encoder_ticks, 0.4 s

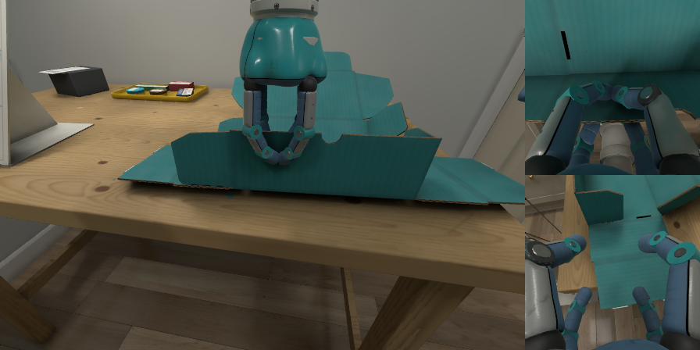R joints 39 71 -35 96 -52 68 -108, 453 -269 109, 0 82 -58, 58 -47 -66, 70, tips 0 -42 124, 41 0 124, 0 42 123, -42 0 123. L joints 87 30 -75 98 -87 87 41, 397 32 73, -10 -2 -99, 73 -68 -6, 1, tips 0 6 121, 7 0 122, 0 -8 121, -7 0 122. Torso joints 364. Base. Head 9 33. Camera 165 14 194, 83 13 -55, 16 -99 0
2490,2854,1649,3144,1458,2823,820,70,0,-42,124,41,0,124,0,42,123,-42,0,123,3034,2389,1193,3162,1056,3033,2519,1,0,6,121,7,0,122,0,-8,121,-7,0,122,364,0,0,2048,2152,2426

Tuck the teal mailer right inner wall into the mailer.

2413,2869,1632,3071,1497,2831,776,70,0,-42,124,41,0,124,0,42,123,-42,0,123,3038,2363,1236,3046,1173,3085,2417,0,0,-17,103,-27,0,89,0,26,90,28,0,88,365,0,0,2048,2153,2426
